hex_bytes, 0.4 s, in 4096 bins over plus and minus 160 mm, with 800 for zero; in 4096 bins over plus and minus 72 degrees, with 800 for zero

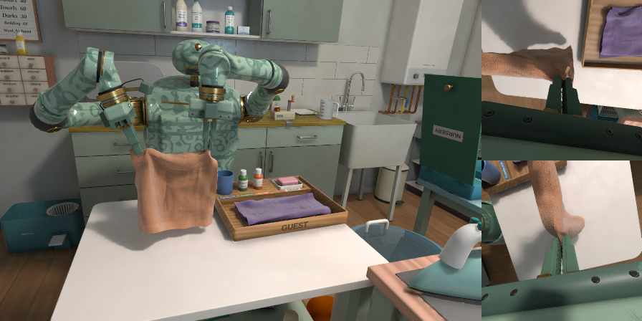R -252 230 734, 34 94 6, 23 -2 -97, 5. L -79 227 779, -6 100 -8, 99 7 11, 4. Base. Camera 495, 1 32 95, 100 -4 0

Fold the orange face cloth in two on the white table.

6E05177F38367C27A7FFFB236C583D7AF83E6FFFFF800800800
